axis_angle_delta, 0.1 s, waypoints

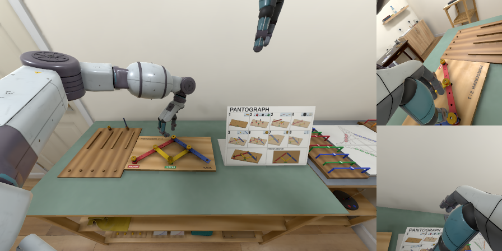R 688 -14 529, 0 0 -100, 99 -11 0, 119, tips 21 -14 152, 30 130 154, 6 130 155. L 657 307 114, 0 -1 -100, 95 -30 0, 31, tips 22 -33 153, 34 -84 154, 9 -84 154. Base. Camera 209 29 571, 73 27 -63, 35 -94 0

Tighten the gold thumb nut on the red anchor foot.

right position: 0.1 0.1 -0.1; rotation: 0.02 -0.02 1.00 0.4; thumb: 0.0 0.0 0.0; index: 0.0 0.0 0.0; middle: 0.0 0.0 0.0
left position: -4.0 2.5 0.0; rotation: 0.00 0.02 1.00 35.4; gripper: 3.1; thumb: 0.0 0.0 0.0; index: 0.0 0.0 0.0; middle: 0.0 0.0 0.0
base: 0.0 0.0 0.0
